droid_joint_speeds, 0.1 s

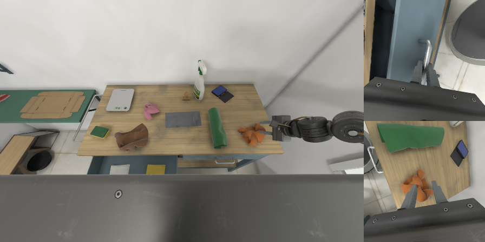R joints 66 86 -96 128 -33 -24 22, 412 -416 1020, 49 21 -85, 87 0 50, 38. L joints -61 23 -16 91 10 22 -71, 29 290 758, 72 -25 -65, -67 0 -74, 12. Torso joints 893. Base. Head 0 59. Camera 118 0 1573, 52 0 -86, 0 -100 0

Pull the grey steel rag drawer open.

[0.00, 0.00, 0.00, 0.00, -0.01, -0.01, 0.01, 0.66, 0.00, 0.00, 0.00, 0.02, 0.00, -0.04, 0.00, 0.79, 0.000, 0.000, 0.000, 0.00, 0.00, 0.00]
